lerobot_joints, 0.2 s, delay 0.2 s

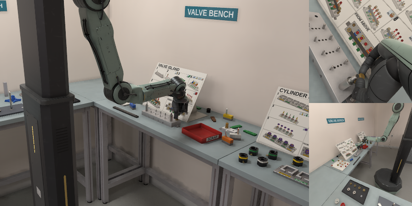R joints 1 11 83 24 -61 -40, 632 86 39, 4 3 -100, 83 56 5, 2, tips 22 40 127, 25 68 129, 8 54 76, -14 52 68. Torso joints 759. Base. Camera -507 -1139 666, 59 74 -31, 79 -61 3
{"j1.pos": 0.6, "j2.pos": 10.5, "j3.pos": 82.6, "j4.pos": 24.4, "j5.pos": -61.1, "j6.pos": -40.1, "grip.pos": 2, "thumb_x.pos": 22.2, "thumb_y.pos": 39.8, "thumb_z.pos": 127.3, "index_x.pos": 24.6, "index_y.pos": 68.1, "index_z.pos": 129.4, "middle_x.pos": 8.0, "middle_y.pos": 54.0, "middle_z.pos": 75.6, "ring_x.pos": -14.1, "ring_y.pos": 52.0, "ring_z.pos": 67.8, "t1.pos": 758.9, "forward.pos": 0.0, "left.pos": 0.0, "turn_left.pos": 0.0}

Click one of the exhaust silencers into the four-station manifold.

{"j1.pos": 0.6, "j2.pos": 10.5, "j3.pos": 83.4, "j4.pos": 23.9, "j5.pos": -62.1, "j6.pos": -39.5, "grip.pos": 3, "thumb_x.pos": 22.2, "thumb_y.pos": 38.8, "thumb_z.pos": 127.4, "index_x.pos": 24.1, "index_y.pos": 68.8, "index_z.pos": 129.5, "middle_x.pos": 8.1, "middle_y.pos": 53.2, "middle_z.pos": 76.1, "ring_x.pos": -14.1, "ring_y.pos": 52.1, "ring_z.pos": 67.8, "t1.pos": 758.5, "forward.pos": 0.1, "left.pos": 0.0, "turn_left.pos": 0.0}
